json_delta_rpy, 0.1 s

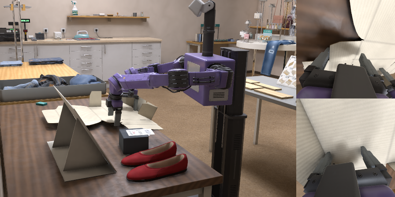R 463 -214 818, 12 2 -99, 98 18 13, 94. L 583 79 848, 5 -25 -97, 18 -95 26, 94. Base. Camera 811 1801 1379, -22 -95 -24, -97 23 2

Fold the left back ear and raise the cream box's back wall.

{"right": {"position": {"x": 0.0, "y": -0.3, "z": 0.0}, "rotation": {"roll": -0.1, "pitch": 0.4, "yaw": -0.1}}, "left": {"position": {"x": 1.4, "y": -6.2, "z": 13.0}}}
